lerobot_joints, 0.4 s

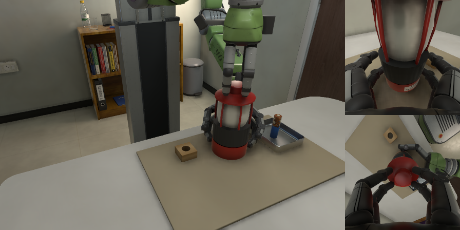R joints -17 26 34 50 57 -144 -69, 596 -41 179, 0 1 -100, -79 61 1, 38, tips 19 -27 146, 18 27 146, -18 28 146, -18 -27 146. L joints -14 0 5 71 93 -29 6, 596 -40 49, 74 -62 -26, -64 -76 0, 104, tips 18 61 146, 18 -60 147, -18 -45 146, -18 47 146. Torso joints 752. Base. Camera 966 -344 372, -80 34 -50, 40 92 -2
{"right_j1.pos": -16.7, "right_j2.pos": 26.4, "right_j3.pos": 34.1, "right_j4.pos": 50.4, "right_j5.pos": 57.3, "right_j6.pos": -143.8, "right_j7.pos": -68.9, "right_grip.pos": 30, "right_thumb_x.pos": 18.6, "right_thumb_y.pos": -27.0, "right_thumb_z.pos": 146.3, "right_index_x.pos": 18.4, "right_index_y.pos": 27.4, "right_index_z.pos": 146.4, "right_middle_x.pos": -18.4, "right_middle_y.pos": 27.6, "right_middle_z.pos": 146.3, "right_ring_x.pos": -18.4, "right_ring_y.pos": -27.3, "right_ring_z.pos": 146.5, "left_j1.pos": -13.8, "left_j2.pos": 0.3, "left_j3.pos": 4.8, "left_j4.pos": 70.7, "left_j5.pos": 92.5, "left_j6.pos": -29.5, "left_j7.pos": 5.7, "left_grip.pos": 83, "left_thumb_x.pos": 18.4, "left_thumb_y.pos": 60.7, "left_thumb_z.pos": 146.3, "left_index_x.pos": 18.4, "left_index_y.pos": -59.7, "left_index_z.pos": 146.6, "left_middle_x.pos": -18.4, "left_middle_y.pos": -45.1, "left_middle_z.pos": 146.5, "left_ring_x.pos": -18.4, "left_ring_y.pos": 46.8, "left_ring_z.pos": 146.3, "t1.pos": 752.4, "forward.pos": 0.0, "left.pos": 0.0, "turn_left.pos": 0.0}

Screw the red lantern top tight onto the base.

{"right_j1.pos": -16.8, "right_j2.pos": 29.2, "right_j3.pos": 26.8, "right_j4.pos": 56.7, "right_j5.pos": 60.4, "right_j6.pos": -148.0, "right_j7.pos": -118.0, "right_grip.pos": 30, "right_thumb_x.pos": 17.9, "right_thumb_y.pos": -27.7, "right_thumb_z.pos": 146.3, "right_index_x.pos": 18.4, "right_index_y.pos": 27.8, "right_index_z.pos": 146.3, "right_middle_x.pos": -18.4, "right_middle_y.pos": 27.7, "right_middle_z.pos": 146.3, "right_ring_x.pos": -18.4, "right_ring_y.pos": -27.2, "right_ring_z.pos": 146.4, "left_j1.pos": -13.8, "left_j2.pos": 0.3, "left_j3.pos": 4.8, "left_j4.pos": 70.7, "left_j5.pos": 92.5, "left_j6.pos": -29.6, "left_j7.pos": 5.8, "left_grip.pos": 83, "left_thumb_x.pos": 18.4, "left_thumb_y.pos": 60.4, "left_thumb_z.pos": 146.3, "left_index_x.pos": 18.4, "left_index_y.pos": -59.3, "left_index_z.pos": 146.7, "left_middle_x.pos": -18.4, "left_middle_y.pos": 0.7, "left_middle_z.pos": 133.6, "left_ring_x.pos": -18.4, "left_ring_y.pos": 0.6, "left_ring_z.pos": 133.8, "t1.pos": 752.5, "forward.pos": 0.1, "left.pos": -0.1, "turn_left.pos": 0.0}
